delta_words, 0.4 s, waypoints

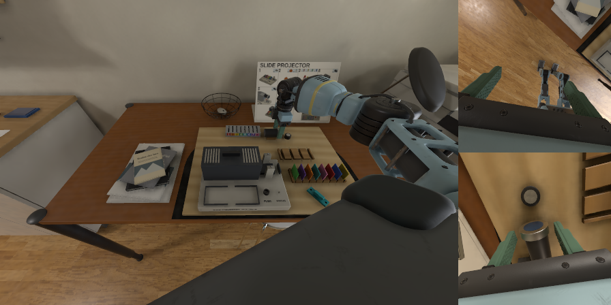R 232 467 573, 1 100 0, 2 0 -100, 66. L -396 119 60, 0 100 0, 91 0 41, 110. Base. Head -24 47. Camera 520, 0 73 68, 100 0 0

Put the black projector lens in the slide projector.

R down 9 near 1 L right 0 B500500500
